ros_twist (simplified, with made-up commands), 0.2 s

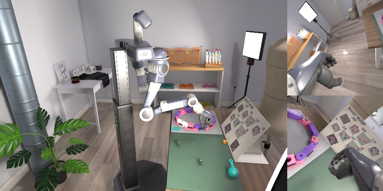R 374 -322 131, 0 -1 -100, 98 -20 0, 8, tips 15 33 124, 23 53 125, 6 59 126, -10 41 57, -22 41 52. L 303 470 212, 0 0 -100, -100 -8 0, 49, tips 15 -15 124, 21 -79 125, 4 -79 125, -12 -79 122, -28 -81 109. Base. Camera -400 -1278 849, 31 87 -38, 94 -35 -4

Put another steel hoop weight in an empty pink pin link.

right_twist: {linear: {x: -0.015, y: 0.298, z: -0.001}, angular: {x: -0.01, y: -0.02, z: 0.41}}
right_gripper: {position: 0.000}
right_thumb: {thumb_x: 0.000, thumb_y: 0.000, thumb_z: 0.000}
right_index: {index_x: 0.000, index_y: 0.000, index_z: 0.000}
right_middle: {middle_x: 0.000, middle_y: 0.000, middle_z: 0.000}
right_ring: {ring_x: 0.001, ring_y: 0.007, ring_z: -0.006}
right_little: {little_x: 0.000, little_y: 0.000, little_z: 0.000}
left_twist: {linear: {x: 0.002, y: 0.001, z: -0.001}, angular: {x: 0.00, y: 0.00, z: 0.00}}
left_gripper: {position: 0.049}
left_thumb: {thumb_x: 0.000, thumb_y: 0.000, thumb_z: 0.000}
left_index: {index_x: 0.000, index_y: 0.000, index_z: 0.000}
left_middle: {middle_x: 0.000, middle_y: 0.000, middle_z: 0.000}
left_ring: {ring_x: 0.000, ring_y: 0.000, ring_z: 0.000}
left_little: {little_x: 0.000, little_y: 0.000, little_z: 0.000}
cmd_vel: {linear: {x: 0.000, y: 0.000}, angular: {z: 0.00}}
